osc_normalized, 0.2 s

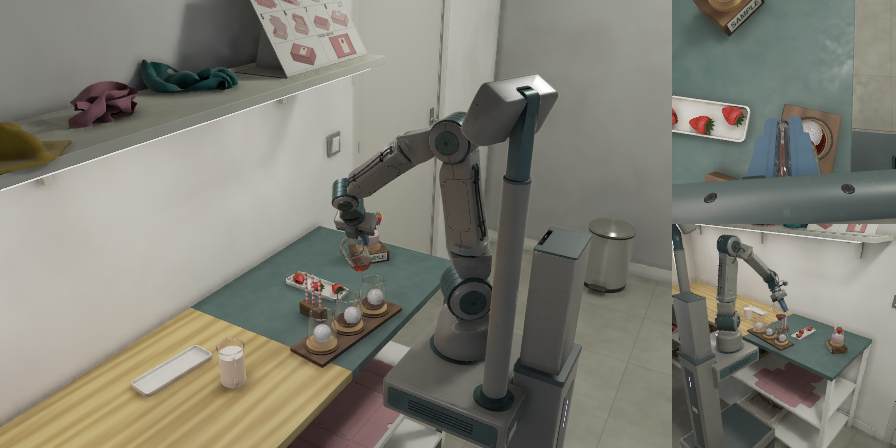R 422 -115 235, 9 -54 -84, -99 -16 0, 8. Base. Camera -399 1248 1015, 51 -76 -42, -84 -55 -2

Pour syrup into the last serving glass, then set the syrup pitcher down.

[0.130, 0.256, 0.004, -0.014, 0.003, 0.208, 1.00, 0.000, 0.000, 0.000]
